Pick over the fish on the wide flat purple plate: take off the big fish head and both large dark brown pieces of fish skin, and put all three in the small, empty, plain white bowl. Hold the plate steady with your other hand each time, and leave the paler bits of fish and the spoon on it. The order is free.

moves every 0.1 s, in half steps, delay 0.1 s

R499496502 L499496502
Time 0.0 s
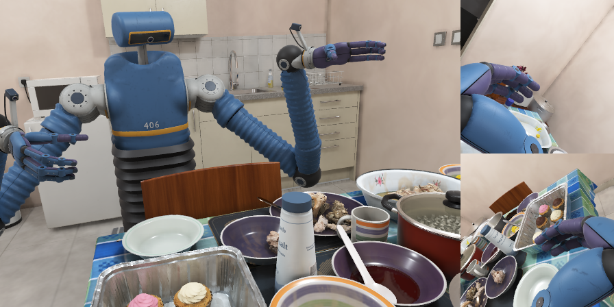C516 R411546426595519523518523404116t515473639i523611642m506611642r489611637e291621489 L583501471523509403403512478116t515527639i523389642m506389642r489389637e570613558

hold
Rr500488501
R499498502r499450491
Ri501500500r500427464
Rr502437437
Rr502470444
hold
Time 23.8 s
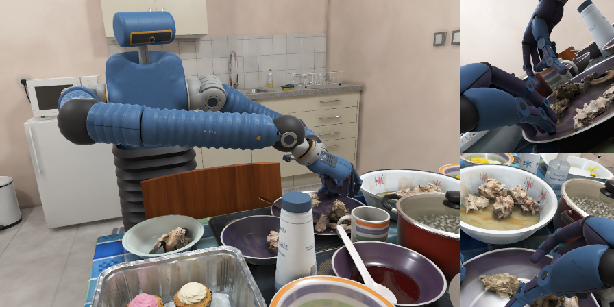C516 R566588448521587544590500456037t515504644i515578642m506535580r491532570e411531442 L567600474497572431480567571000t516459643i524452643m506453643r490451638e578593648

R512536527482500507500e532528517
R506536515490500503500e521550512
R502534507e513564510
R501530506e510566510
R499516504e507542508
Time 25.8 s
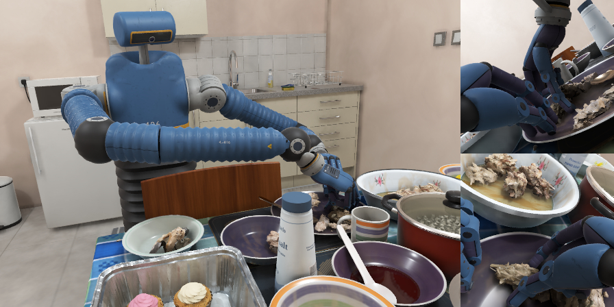C516 R569603454516594530589499455024t516513644i515567642m506535580r491532571e416544445 L568600474497572431480567571000t516459643i524452643m506453643r490451638e578592648

Rt499508501i501493498m500499497r500500496
Rt499512501i501489497m500500496
Ri500491498r500500496
Rt499512501m501500496r500501496
Ri501491498m501500496
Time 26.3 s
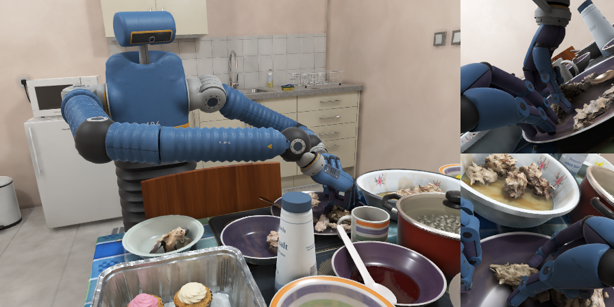C516 R569603454516594530589499455022t516514644i515565641m506536578r491532567e416544445 L568600474497572431480567571000t516459643i524452643m506453643r490451638e578592648

Rr500501496
Rm500500496r500501497
R497496500
R497478500m500500496r500501497
R497458500
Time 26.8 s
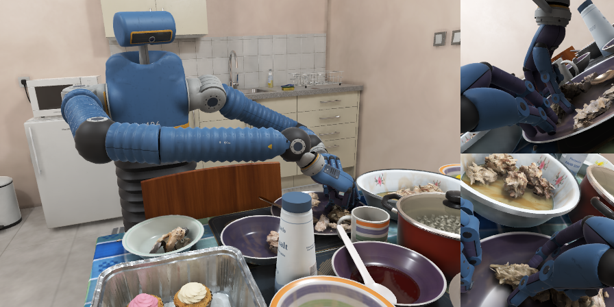C516 R569603454516594530589500455021t516515645i516565642m506536574r491534562e416544445 L568600474497572431480567571000t516459643i524452643m506453643r490451638e578593648

R494440501501502498500t500507500i500494498m500500496r500501497
R487434500502504497500t500504500i500497499r500501499
R471426495506506492500r500500501e468474483
R451422488511510489500m501499498e445476473
R426442481513512487500i500495499m501499499r500499502e414496464 L497500500
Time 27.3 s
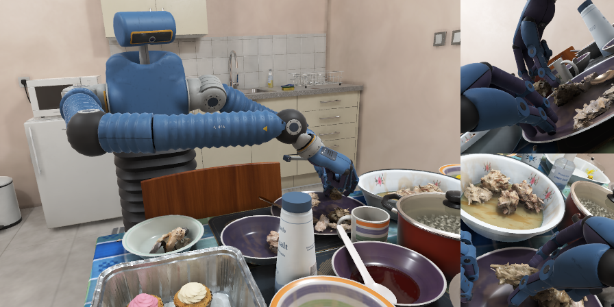C516 R567588453519593532588498452022t516515644i515566642m506537571r491535559e411538442 L568600474497572431480567571000t516459643i524452643m506453643r490451638e578593648

R404470477514512485500e397516460
R394488474514510485500t499506501i500494499e384526463 Lt500498500
R393492475513510487500t499507501i501493499m500500498r500501499 Lt500499500
R394496476511510489500t499508501i501492498m500500497r500501498
R394496476513510487500t499509500i501490497m500500496e385534485 Lt500498500
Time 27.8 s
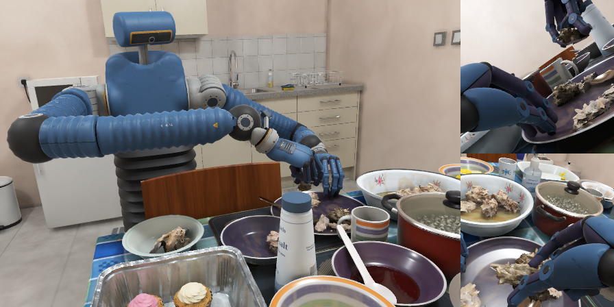C516 R543580447535585539581493442021t516515645i515566642m507536571r491534561e381539432 L567600474497572431480567571000t515460643i524452643m506453643r490451638e578593648

R393496475513510487500t500510501i501489497r500501498e383532491 L499500502
R393496475510510487500i501490497m500500497e386534498
R393498475509510489500t500511501e386530503
R394498476506512492500e390522508
R395498479497514498500e397512512
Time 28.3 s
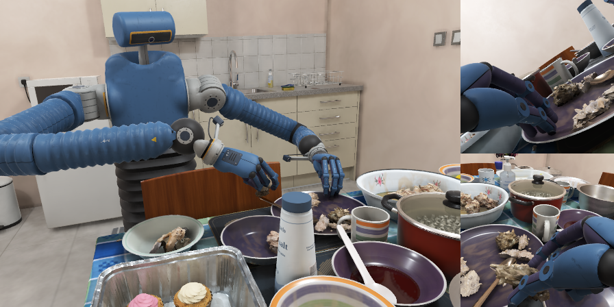C516 R515579441549577542574489434020t516516645i515566642m506537568r491536558e348548431 L567600474497572431480567571000t516459643i524452643m506453643r490451638e578593648

R395498482490514503500t500509501i501491498e403504514 Lt500497500
R396500480486514505500i501492498e405502518 Li498506498
R397500479486516505500i501491498e407500522 L499502502
R396500480488516503500t500510500i501489497e409500526 L499500502m500503498
R396504480486516505500t499509500i500491497e410502529
